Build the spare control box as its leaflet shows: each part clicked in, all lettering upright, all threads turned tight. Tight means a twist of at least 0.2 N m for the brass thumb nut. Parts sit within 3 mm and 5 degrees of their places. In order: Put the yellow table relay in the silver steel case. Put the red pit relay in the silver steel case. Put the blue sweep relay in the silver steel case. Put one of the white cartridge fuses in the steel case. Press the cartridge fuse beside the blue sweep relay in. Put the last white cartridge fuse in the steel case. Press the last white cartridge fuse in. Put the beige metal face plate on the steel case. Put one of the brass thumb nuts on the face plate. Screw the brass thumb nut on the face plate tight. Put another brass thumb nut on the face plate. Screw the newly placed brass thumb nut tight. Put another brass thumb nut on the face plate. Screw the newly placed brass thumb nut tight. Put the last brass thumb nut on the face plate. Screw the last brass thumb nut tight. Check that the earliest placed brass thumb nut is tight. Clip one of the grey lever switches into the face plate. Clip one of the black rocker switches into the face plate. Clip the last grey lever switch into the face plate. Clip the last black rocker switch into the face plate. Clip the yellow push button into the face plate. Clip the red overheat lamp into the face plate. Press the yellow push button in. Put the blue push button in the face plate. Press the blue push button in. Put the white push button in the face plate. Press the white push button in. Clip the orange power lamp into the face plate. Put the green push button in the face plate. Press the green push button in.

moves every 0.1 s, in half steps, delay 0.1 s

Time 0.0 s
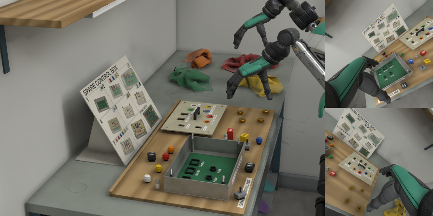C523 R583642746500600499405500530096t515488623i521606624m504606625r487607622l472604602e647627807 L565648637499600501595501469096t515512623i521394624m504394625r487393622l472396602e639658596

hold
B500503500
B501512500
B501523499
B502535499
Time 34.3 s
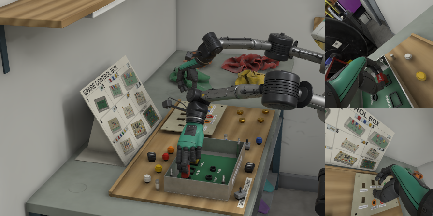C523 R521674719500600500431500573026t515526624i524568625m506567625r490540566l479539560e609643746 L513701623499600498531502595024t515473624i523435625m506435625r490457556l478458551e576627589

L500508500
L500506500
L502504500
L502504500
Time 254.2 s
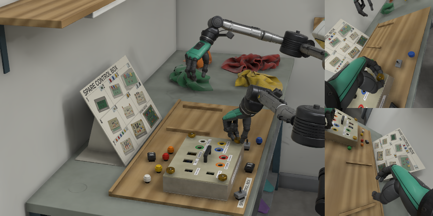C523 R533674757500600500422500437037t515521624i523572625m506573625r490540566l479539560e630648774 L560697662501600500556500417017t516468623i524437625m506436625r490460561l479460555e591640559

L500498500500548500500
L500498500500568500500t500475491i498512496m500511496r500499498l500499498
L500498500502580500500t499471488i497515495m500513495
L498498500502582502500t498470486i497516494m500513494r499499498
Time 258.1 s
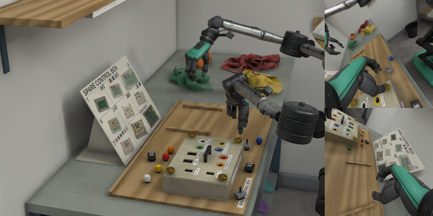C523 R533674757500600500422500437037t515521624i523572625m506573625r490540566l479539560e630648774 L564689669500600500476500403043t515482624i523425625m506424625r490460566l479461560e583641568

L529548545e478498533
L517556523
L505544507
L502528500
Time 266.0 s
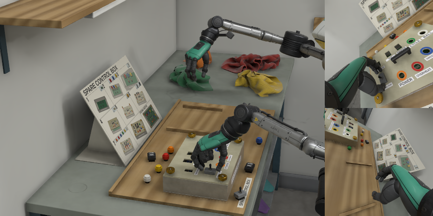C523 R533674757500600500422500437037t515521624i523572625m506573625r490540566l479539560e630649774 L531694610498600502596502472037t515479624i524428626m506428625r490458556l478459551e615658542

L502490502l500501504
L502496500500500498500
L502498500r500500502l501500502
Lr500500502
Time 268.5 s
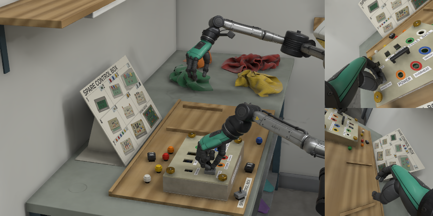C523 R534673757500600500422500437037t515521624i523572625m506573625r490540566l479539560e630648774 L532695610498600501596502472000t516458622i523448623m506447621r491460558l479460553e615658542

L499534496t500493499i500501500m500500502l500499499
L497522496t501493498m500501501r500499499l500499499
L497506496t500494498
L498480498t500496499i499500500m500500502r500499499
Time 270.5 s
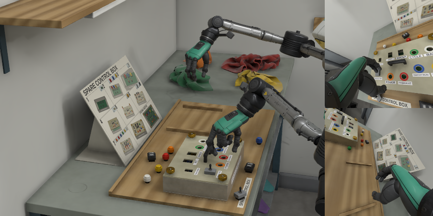C523 R533673757500600500422500437037t515521624i523572625m506573625r490540566l479539560e630648774 L545686621500600501596500526048t515484625i524422625m507422626r490460566l479460559e602649549

L561524553498424498500e412440593
L562530555498424498500e423432603
L561538551498424498500e439428612
L551546543500434498500e459438600
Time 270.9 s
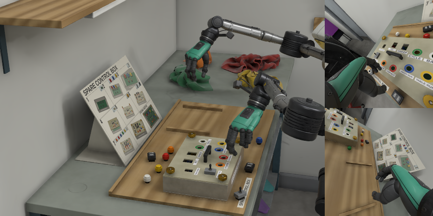C523 R533674757500600500422500437037t515521624i523572625m506573625r490540566l479539560e630649774 L558691633499600500567500574048t515484625i524422625m507421626r490460566l479460559e584636568

L539556531500452498500e471464579
L522552518500472498500e479488549
L509538506502488498500e488504523
L504522501502496498500
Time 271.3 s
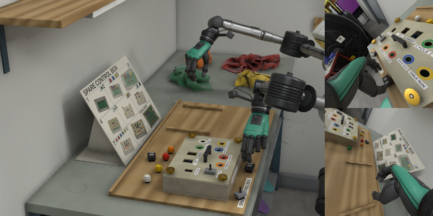C523 R533674757500600500422500437037t515521624i523572625m506573625r490540566l479539560e630648774 L566702640499600499536501593048t515484625i524422625m507421626r490460566l479460559e578627585

L502508500
hold
hold
L500508502500502500500
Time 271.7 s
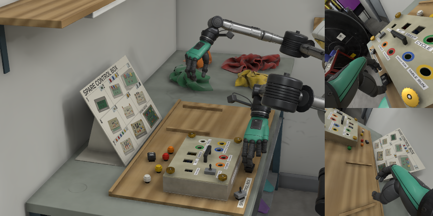C523 R533674757500600500422500437037t515521624i523572625m506573625r490540566l479539560e630649774 L567705640500600500535500594048t515484625i524422625m507421626r490460566l479460559e577628586

L499516504
L499522504500502500500
L500524502
L502520500
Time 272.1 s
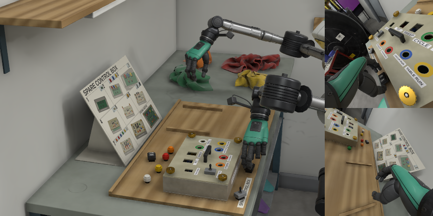C523 R533674757500600500422500437037t515521624i523572625m506573625r490540566l479539560e630649774 L566708641500600500536500593048t515484625i524422625m507421626r490460566l479460559e576629587

L500512500
hold
hold
L502500500
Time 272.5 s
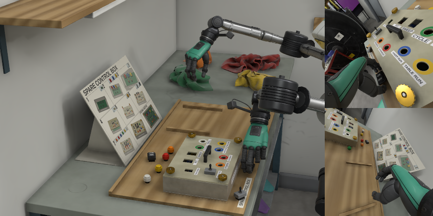C523 R533674757500600500422500437037t515521624i523572625m506573625r490540566l479539560e630649774 L566711641500600500536500593048t515484625i524422625m507421626r490460566l479460559e575631588

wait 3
Lt500493500i500505500m500506500
hold
Lt500494500i500505500m500506500
Lt500495500i500505500m500506500
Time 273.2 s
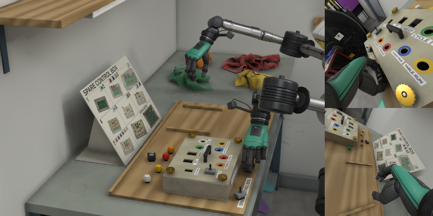C523 R533674757500600500422500437037t515521624i523572625m506573625r490540566l479539560e630649774 L567711641500600500536500593037t515479625i524427625m507427626r490460566l479460559e575631588

Lt500501500i500505500m500503500
Lt500498499i500501499
Lt501492498i500502499m499503498r500500499l500500499
Lt501487497i499503499m499504498r500500497l500500497
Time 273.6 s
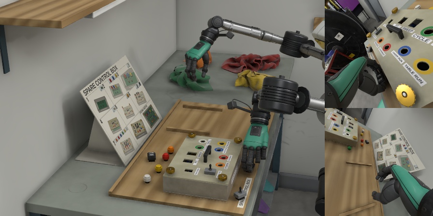C523 R533674757500600500422500437037t515521624i523572625m506573625r490540566l479539560e630649774 L567711641500600500536500593036t515480624i524429625m507429626r490460566l479460559e575631588

L500492500t501487497i499505499m500505498
L500480500t501488498r500500497l501500497
L496456499500502500500t501489498r500500497l501499498
L492430500500506500500l501499498e521468484
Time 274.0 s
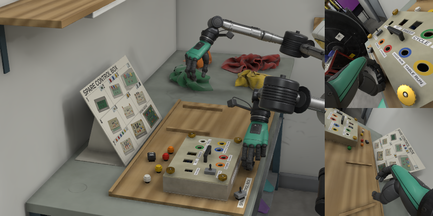C523 R533674757500600500422500437037t515521624i523572625m506573625r490540566l479539560e630649774 L566708641500600500536500593034t515477624i524428625m507429625r490460562l479460556e575630588

L480412500500520500500r500500497l500500498e535446481
L458406502500538500500e541450471
L440416504500554500500t500489498r500499497l500500498e535476460
L425436505500568500500
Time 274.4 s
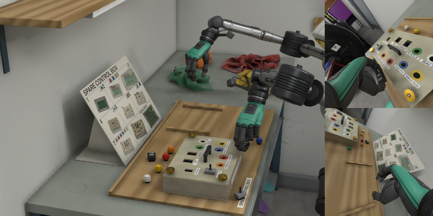C523 R534674757500600500422500437037t515521624i523572625m506573625r490540566l479539560e630648774 L560689641500600500554500584034t515477624i524428625m507429625r490460559l479460554e582621583

L417456504500576500500
L417474504500576500500r499499498l500499499
L417484504502576502500
L417496504502578502500
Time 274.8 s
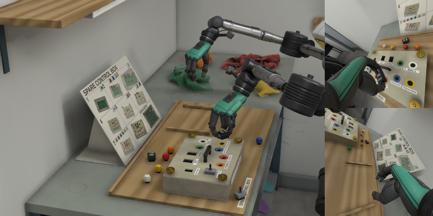C523 R533674757500600500422500437037t515521624i523572625m506573625r490540566l479539560e630649774 L542680642501600500590499543034t515477624i524429625m507429625r490458557l479459552e587624572

L417508504502578502500t501489498r500498499l500499499
L419520504502574502500e507534474
L431536503502564502500
L449552502503548504500
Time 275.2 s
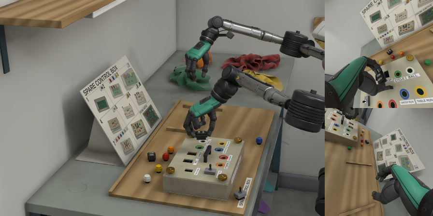C523 R533674757500600500422500437037t515521624i523572625m506573625r490540566l479539560e630649774 L525683643501600499599499489034t515477624i524429625m507429625r490457556l478458551e588632565

L469554500502530502500
L488540500
L498524502
L502510502500500502500
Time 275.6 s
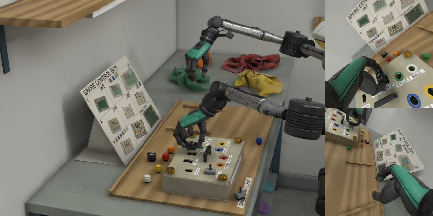C523 R533674757500600500422500437037t515521624i523572625m506573625r490540566l479539560e630649774 L519692643501600500596499470034t515477624i524429625m507429625r490457556l478458551e587637564

hold
hold
L502504498
L502508498502500498500
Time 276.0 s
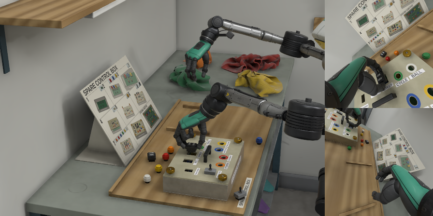C523 R533674757500600500422500437037t515521624i523572625m506573625r490540566l479539560e630649774 L519693643500600500596500470034t515477624i524429625m507429625r490457556l478458551e587638563

L500510500
L500508500
L502508500
L502508500
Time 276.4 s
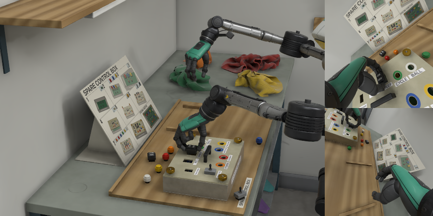C523 R533674757500600500422500437037t515521624i523572625m506573625r490540566l479539560e630649774 L519695643501600501595499470034t515477624i524429625m507429625r490457556l478458551e587638563

L500508500
L500506500
L500506500
L502504500
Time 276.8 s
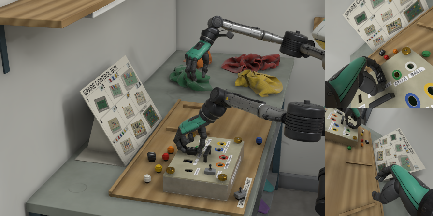C523 R533674757500600500422500437037t515521624i523572625m506573625r490540566l479539560e630649774 L519697643501600500595499470034t515477624i524429625m507429625r490457556l478458551e587639563

hold
hold
L500500500
hold
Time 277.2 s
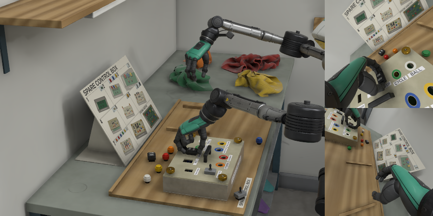C523 R533674757500600500422500437037t515521624i523572625m506573625r490540566l479539560e630649774 L519697643501600500596499470034t515477624i524429625m507429625r490457556l478458551e587639563

Lt501492499i500504500m500504499
L500498500t500497500i500501500m500501500
L500496500t500501500i500499500m500499500
Li500498500m500498500
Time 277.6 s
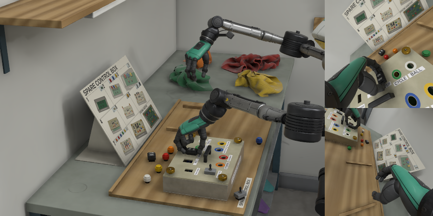C523 R533674757500600500422500437037t515521624i523572625m506573625r490540566l479539560e630649774 L519697643501600500596499470035t515478624i524428625m507428625r490457556l478458551e587639563

L500496500t500502500i500498500m500498500
L500490500t500502500i500498500m500498500
L502482500e502490502
L502478500t500502500m500499500r500501502l500501501e504490499
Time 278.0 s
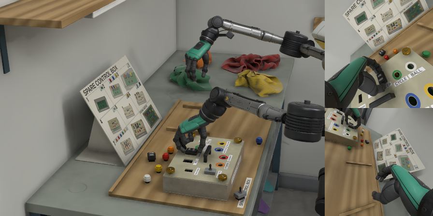C523 R533674757500600500422500437037t515521624i523572625m506573625r490540566l479539560e630649774 L519696643501600501596499470040t515480624i524426625m507426625r490457556l478458551e587639563

L500476500m500499500r500502506l501502505e502490502
L500482500498500500500r500502504l500501503
L500490500r500503504l501502505
L500494500i500499500r500502504l501501504
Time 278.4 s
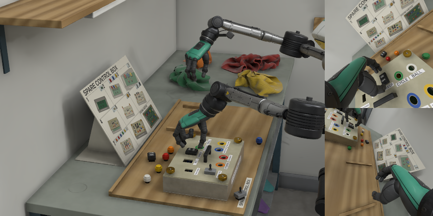C523 R533674757500600500422500437037t515521624i523572625m506573625r490540566l479539560e630649774 L519691643501600500595499470042t514482624i524425625m507425625r490459560l478460554e588637563

hold
Ll500500502
Lr500500502l500500502
L500500500t501497500i500503500m500503500r500499502
Lt501491500i500508500m500509500
L500502500t500488500i500512500m500512500
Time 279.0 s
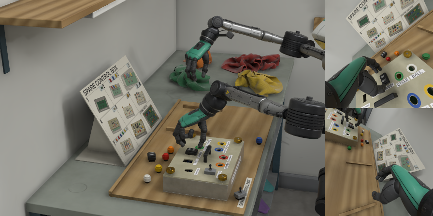C523 R533674757500600500422500437037t515521624i523572625m506573625r490540566l479539560e630649774 L519691643500600500595499470042t515481624i524425625m507425625r490460565l479461560e588637563

Lt500489500i500512500m500513500
L502502500t500490500i500510500m499506500
L502502500t500497500m499506500
L500502500t500496500
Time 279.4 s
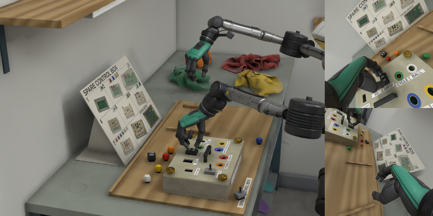C523 R533674757500600500422500437037t515521624i523572625m506573625r490540566l479539560e630649774 L519691643500600500595499470014t515468625i524439626m507439626r490460566l479461560e588637563

L500502500t500494498i499504499m500505498r500500499l500500499
L500502500t500498500i500501500m500501500r500500501
Lr500500501
L500502500
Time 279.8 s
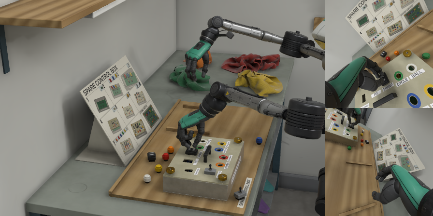C523 R533674757500600500422500437037t515521624i523572625m506573625r490540566l479539560e630649774 L519692643501600500595499470004t515463624i523443625m506444625r490460566l478461559e587637564

Ll501500501
L502502500
L502502500r500500499
L500504500
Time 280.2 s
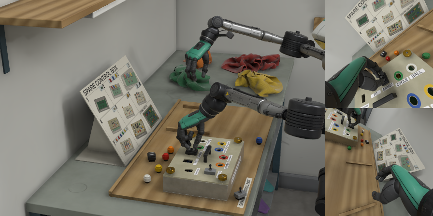C523 R533674757500600500422500437037t515521624i523572625m506573625r490540566l479539560e630649774 L519693643500600500595499470007t515464625i524443625m506442626r490460567l479461560e587637564

L500510500
L502516500
L502522498500500500500i500499500
L502532498m501499500
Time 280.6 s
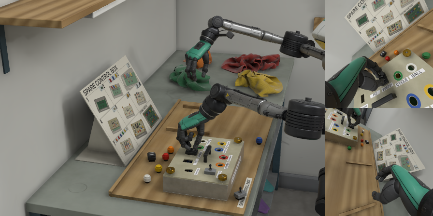C523 R534673757500600500422500437037t515521624i523572625m506573625r490540566l479539560e630649774 L519693643500600500595500470007t515464625i524443625m506443625r490460566l479461560e587637563

L502536498
L502538498
L499538496m500499500
L497536496
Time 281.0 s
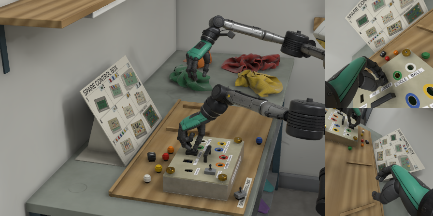C523 R534673757500600500422500437037t515521624i523572625m506573625r490540566l479539560e630649774 L519694644499600501595501470006t514463624i524442625m507443625r490460566l479461560e587638563

L497524496
L497510496i500499501
L497496496
L500484498
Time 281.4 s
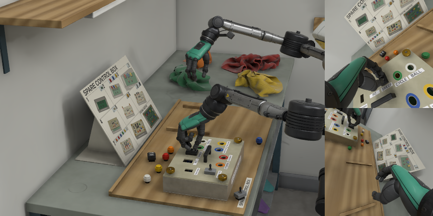C523 R534674757500600500422500437037t515521624i523572625m506573625r490540566l479539560e630649774 L519694644500600500595500470007t515464624i524443625m507442625r490460566l479461560e587638563

L500482500
L502488500
L502496500i500500499
hold
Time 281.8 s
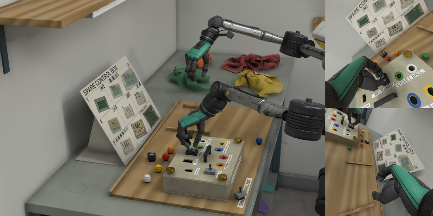C523 R533673757500600500422500437037t515521624i523572625m506573625r490540566l479539560e630649774 L519691643500600500595500470008t515464624i524442626m507442625r490460566l479461560e587638563

L500498500t500502500i500498500m500498500
L503490495500506500500t500508500i500492500m500492500
L510478488498516502500t500513500i500487500m500487500e515500485
L522476475495538503500t500516500i500485500m500485500e529508470
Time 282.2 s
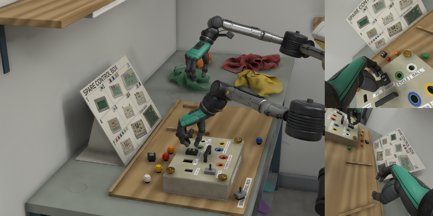C523 R533674757500600500422500437037t515521624i523572625m506573625r490540566l479539560e630649774 L519690643500600500594500467017t515469625i524437625m507437625r490460566l479461560e588638563

L533478461491558504500t500511500e542524455
L541484451491572506500e551538449
L544488446491578508500
L544492444494580509500
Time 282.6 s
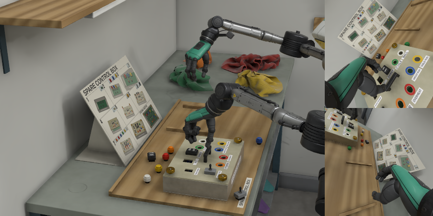C523 R533674757500600500422500437037t515521624i523572625m506573625r490540566l479539560e630649774 L527686633494600494571500429043t515482625i524424625m507424625r490460566l479461560e596642554

L546494444494582509500
L546498444494582511500
L546500442496582511500
L545504440500582510500
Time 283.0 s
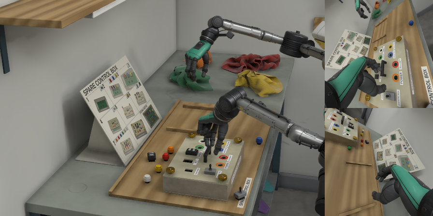C523 R533673757500600500422500437037t515521624i523572625m506573625r490540566l479539560e630649774 L536685621482598497518500402043t515482625i524424625m507424625r490460566l479461560e607652546

L545508440502582510500
L545512440502580512500
L543518440504580511500
L543526440506580509500
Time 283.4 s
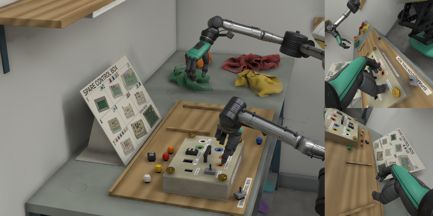C523 R533674757500600500422500437037t515521624i523572625m506573625r490540566l479539560e630649774 L545687609474596512459500409043t515482625i524424625m507424625r490460566l479461560e613657543

L540538443505576507500
L530554455505560505500
L520562469502540502500
L513552483500522500500
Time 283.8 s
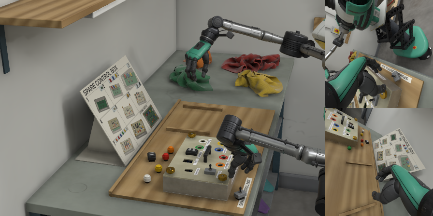C523 R533674757500600500422500437037t515521624i523572625m506573625r490540566l479539560e630649774 L552696599478593529420500440043t515482625i524424625m507424625r490460566l479461560e616659542

L505536495e500508502
L502516500
L500504500
hold
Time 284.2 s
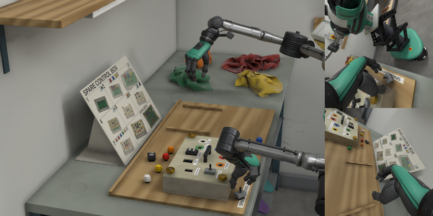C523 R533674757500600500422500437037t515521624i523572625m506573625r490540566l479539560e630649774 L553703598480593530417500445043t515482625i524424625m507424625r490460566l479461560e616660542

hold
L502506498
L502514498
L502522498
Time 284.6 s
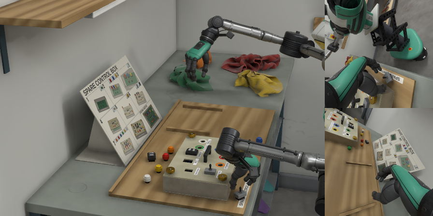C523 R533674757500600500422500437037t515521624i523572625m506573625r490540566l479539560e630649774 L553704598480593530417500445043t515482625i524424625m507424625r490460566l479461560e616660542

L502526498
L502526498
L500524500
L500518500
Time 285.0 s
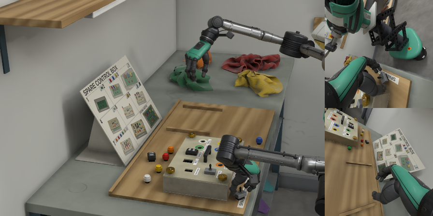C523 R533674757500600500422500437037t515521624i523572625m506573625r490540566l479539560e630649774 L553709597480593530417500445043t515482625i524424625m507424625r490460566l479461560e616660542

L500512500
hold
hold
hold
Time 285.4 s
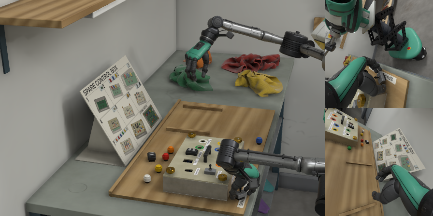C523 R533674757500600500422500437037t515521624i523572625m506573625r490540566l479539560e630649774 L553711597480593530417500445043t515482625i524424625m507424625r490460566l479461560e616660542

Lt500493500i500505500m500505500
hold
Lt500493500i500505500m500505500
Lt500495500i500505500m500505500
Lt500500499i500503500m500502500
Lt500495499l500500499
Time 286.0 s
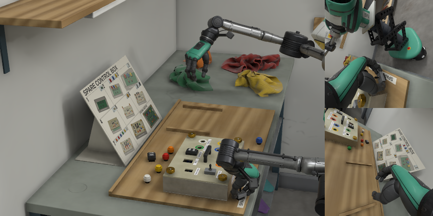C523 R533674757500600500422500437037t515521624i523572625m506573625r490540566l479539560e630649774 L553711597480593530417500445032t515476625i524430626m507429625r490460566l479461560e616660542

Lt501490498i500503499m500502499r500500497l500500497
Lt501487497i499504498m499504498
L502492500i499505498r500500497l501500497
L500478502t501488497i499507498m500506498r500500497l501500498
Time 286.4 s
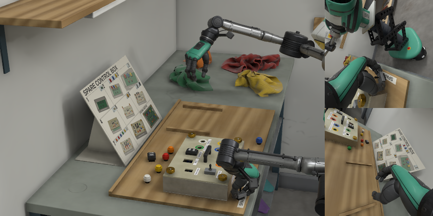C523 R533674757500600500422500437037t515521624i523572625m506573625r490540566l479539560e630649774 L553711597480593530417500445030t515475624i524430625m507430625r490460564l479461558e616660542

L500454508i500507499r500500497l501500498
L501426516r500500497l500500498
L503412538500502500500
L505416568500504500500r500499497l500500498
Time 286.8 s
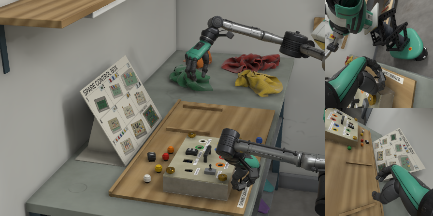C523 R533674757500600500422500437037t515521624i523572625m506573625r490540566l479539560e630649774 L553702599480593530417500445030t515474624i524430625m507430625r490460560l479461555e616660542

L508432592500506500500
L509452606500508498500e447460523
L510468612502508498500r499499499l500499499e445454529
L513480616502508500500e444452536
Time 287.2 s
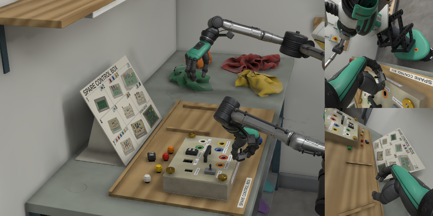C523 R533674757500600500422500437037t515521624i523572625m506573625r490540566l479539560e630649774 L555687617482594530414500448030t515474624i524430625m507430625r491459558l479460553e607653546

L513490616502508500500e443456544
L511498618502508500500r500499499l500499499e439458551
L509506618502506502500e440460559
L509510618502506502500
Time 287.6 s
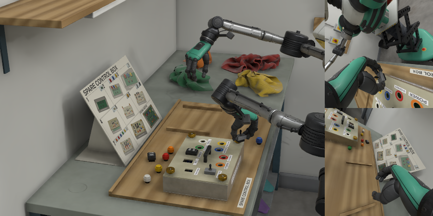C523 R534674757500600500422500437037t515521624i523572625m506573625r490540566l479539560e630649774 L559684643484594531411500454030t515474624i524430625m507430625r490459557l478459552e594643556

L511520616502508502500
L510530614502508500500
L509544608502506500500e446490586
L508558600502506502500e453498583
